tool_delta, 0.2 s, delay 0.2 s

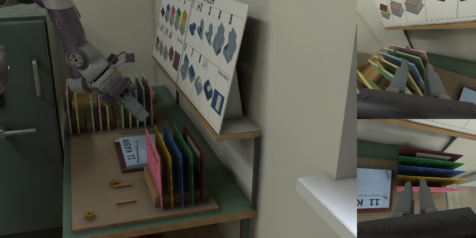R -107 418 1081, 66 75 -2, 35 -34 -87, 16. L -179 432 1409, 52 29 80, 65 48 -59, 33. Base. Camera 1391, -1 37 93, 100 2 0

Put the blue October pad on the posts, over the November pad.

R500500500 L517464532520449448500 B500500500
